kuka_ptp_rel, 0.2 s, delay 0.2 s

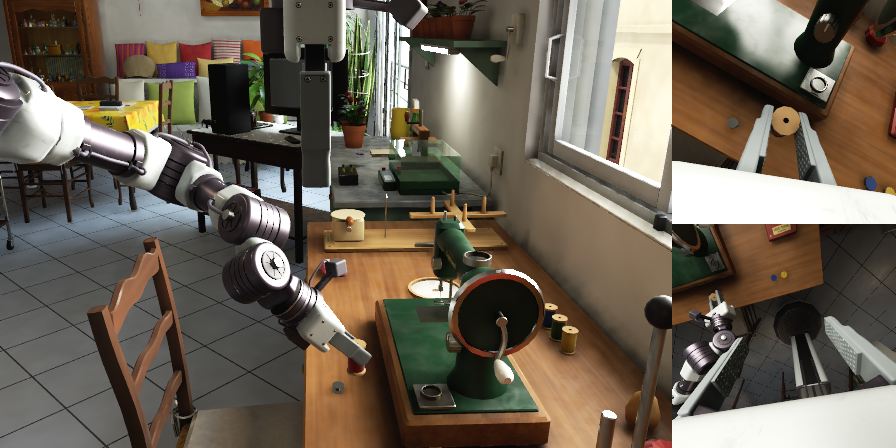R joints 136 -4 -109 76 -81 49 167, 479 38 483, 0 0 -100, 0 -100 0, 104. L joints 48 55 -72 114 -45 -67 -50, 549 312 115, 67 21 -71, 30 -95 0, 27. Torso joints 775. Camera 477 -493 594, 4 95 -31, 100 -4 0

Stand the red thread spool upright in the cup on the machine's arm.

R: PTP_REL {A1 -0.01, A2 0.13, A3 0.06, A4 0.15, A5 0.01, A6 -0.07, A7 0.06}
L: PTP_REL {A1 4.03, A2 3.17, A3 2.13, A4 -3.61, A5 0.13, A6 12.47, A7 -9.42}
L: GRIP(16.0)
